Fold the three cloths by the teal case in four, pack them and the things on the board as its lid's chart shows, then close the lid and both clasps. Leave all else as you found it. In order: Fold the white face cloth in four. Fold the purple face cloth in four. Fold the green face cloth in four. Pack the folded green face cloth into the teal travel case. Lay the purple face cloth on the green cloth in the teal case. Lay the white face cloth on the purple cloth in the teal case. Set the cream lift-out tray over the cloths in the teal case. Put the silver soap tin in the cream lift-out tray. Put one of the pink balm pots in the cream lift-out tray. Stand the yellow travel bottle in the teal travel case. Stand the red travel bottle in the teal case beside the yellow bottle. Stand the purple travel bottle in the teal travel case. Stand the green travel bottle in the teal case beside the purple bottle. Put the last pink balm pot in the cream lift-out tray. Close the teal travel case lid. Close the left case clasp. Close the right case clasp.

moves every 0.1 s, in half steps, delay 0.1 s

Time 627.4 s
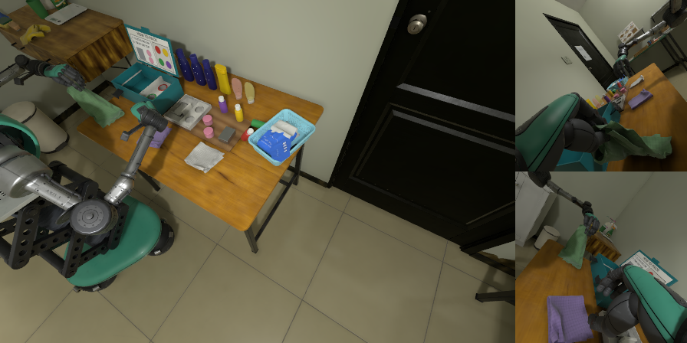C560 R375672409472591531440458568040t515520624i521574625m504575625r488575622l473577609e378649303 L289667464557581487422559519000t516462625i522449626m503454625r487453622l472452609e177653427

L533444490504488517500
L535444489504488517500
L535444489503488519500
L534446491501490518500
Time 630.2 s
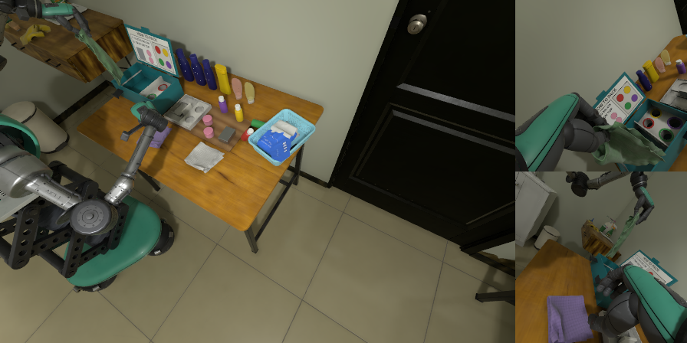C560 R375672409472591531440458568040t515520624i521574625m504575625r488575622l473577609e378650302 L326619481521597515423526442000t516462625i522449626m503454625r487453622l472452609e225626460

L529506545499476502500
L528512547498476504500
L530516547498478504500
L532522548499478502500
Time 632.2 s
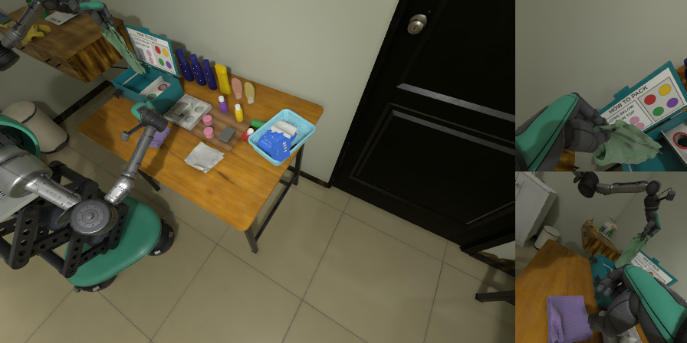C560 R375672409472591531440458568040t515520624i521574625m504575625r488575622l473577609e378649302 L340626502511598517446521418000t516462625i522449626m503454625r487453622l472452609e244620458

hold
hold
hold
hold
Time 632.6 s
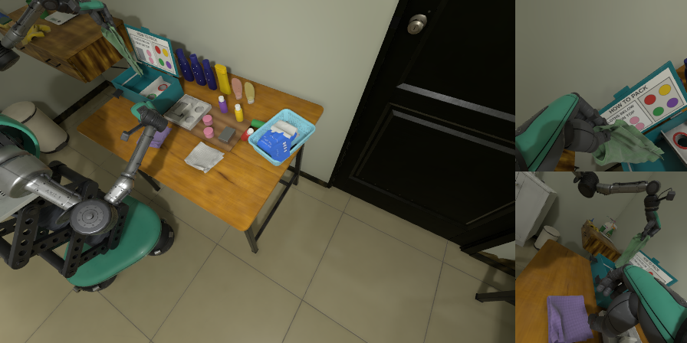C560 R375672409472591531440458568040t515520624i521574625m504575625r488575622l473577609e378649302 L340626502511598517446521418000t516462625i522449626m503454625r487453622l472452609e244620458

hold
hold
hold
hold
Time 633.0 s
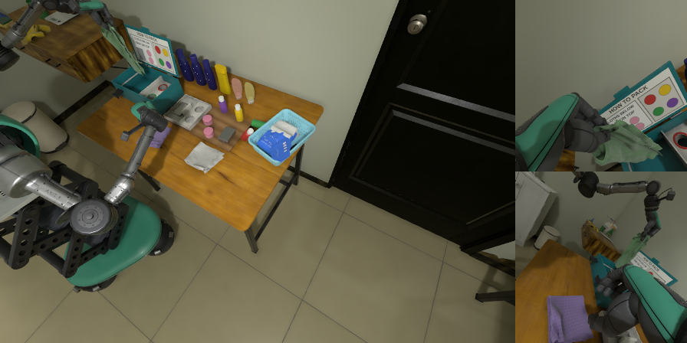C560 R375672409472591531440458568040t515520624i521574625m504575625r488575622l473577609e378649302 L340626502511598517446521418000t516462625i522449626m503454625r487453622l472452609e244620458

hold
hold
hold
hold
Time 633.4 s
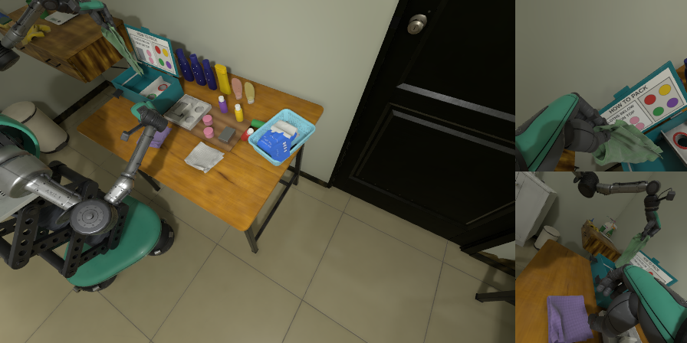C560 R375672409472591531440458568040t515520624i521574625m504575625r488575622l473577609e378649302 L340626502511598517446521418000t516462625i522449626m503454625r487453622l472452609e244620458

hold
hold
L502504505500498500500
L504508510497498501500
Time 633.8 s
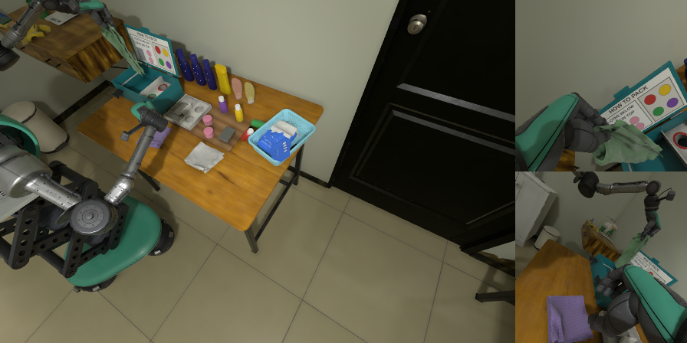C560 R375672409472591531440458568040t515520624i521574625m504575625r488575622l473577609e378649302 L340626502511598517446521418000t516462625i522449626m503454625r487453622l472452609e244620458

L508516517
L511520520497500501500
L512524523497500503500
L511524520497500503500
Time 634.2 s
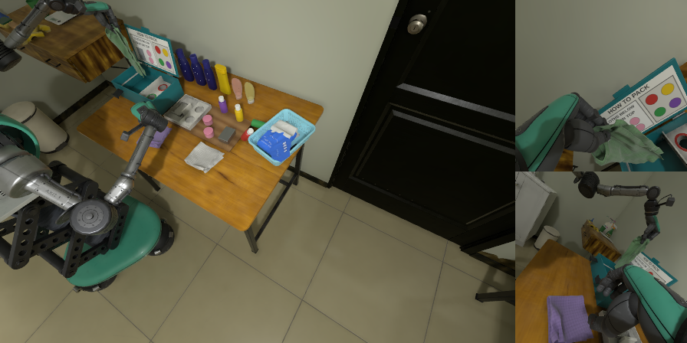C560 R375672409472591531440458568040t515520624i521574625m504575625r488575622l473577609e378649302 L342630506510598515447518417000t516462625i522449626m503454625r487453622l472452609e247621457

L510524517497500503500
L507526514
L506526511497498501500
L504528510497498503500
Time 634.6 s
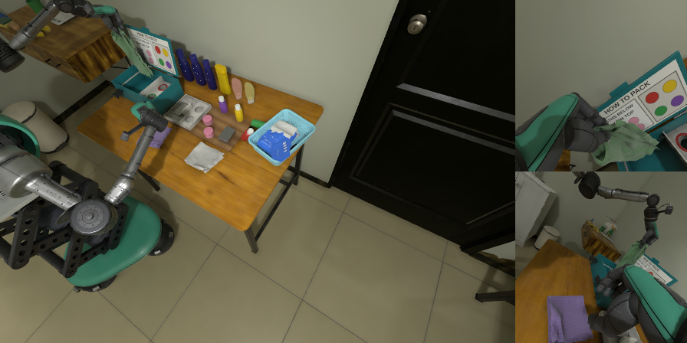C560 R375672409472591531440458568040t515520624i521574625m504575625r488575622l473577609e378649302 L344636509508599513446515417000t516462625i522449626m503454625r487453622l472452609e250621456

L505528509494500504500
L504530506494500504500
L504532506495500502500
L503532503495500502500
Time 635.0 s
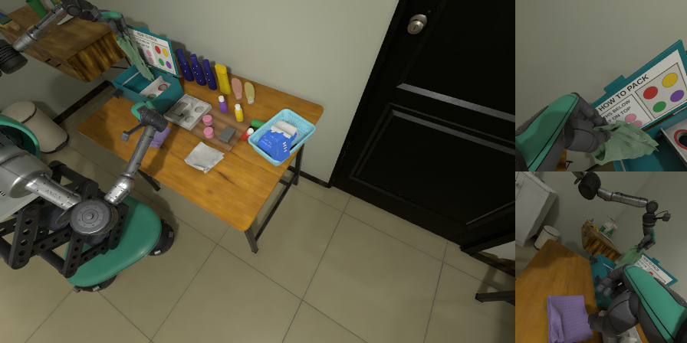C560 R375672409472591531440458568040t515520624i521574625m504575625r488575622l473577609e378649302 L345642511506599509447510416000t516462625i522449626m503454625r487453622l472452609e253622455

L500530500494500504500
L498528495494500504500
L494528489497500503500
L489526485497500503500
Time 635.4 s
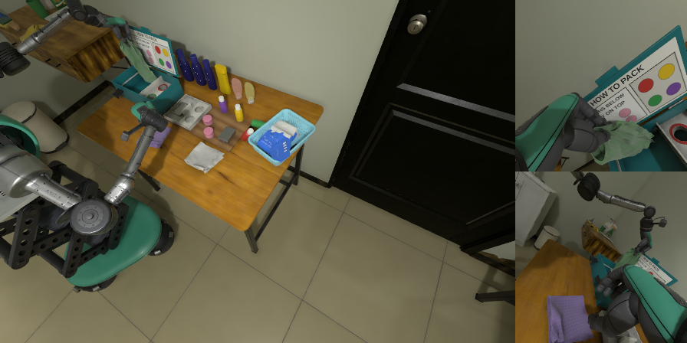C560 R375672409472591531440458568040t515520624i521574625m504575625r488575622l473577609e378649302 L345648510503600505446506416000t516462625i522449626m503454625r487453622l472452609e254624454

L487524484
L488522482497500501500
L486522481497500501500e480512507
L487522479497500501500
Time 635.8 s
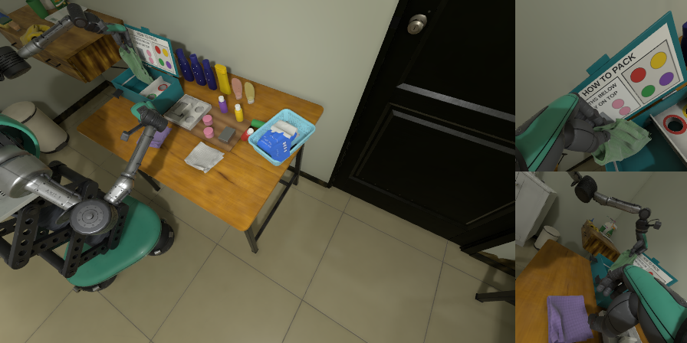C560 R375672409472591531440458568040t515520624i521574625m504575625r488575622l473577609e378649302 L342654507502600503446504416000t516462625i522449626m503454625r487453622l472452609e251628455

L487522479497500501500
L487520479497500501500
L487518479
L485520479497500501500
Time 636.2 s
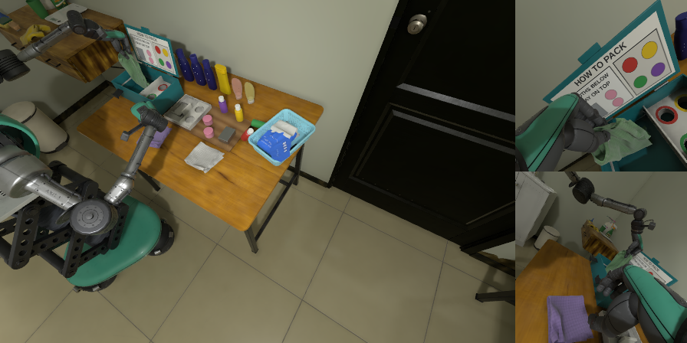C560 R375672409472591531440458568040t515520624i521574625m504575625r488575622l473577609e378649302 L340658502502600502446502416000t516462625i522449626m503454625r487453622l472452609e246631456

L486520477497500503500
L485520479
L487520479
L487522479
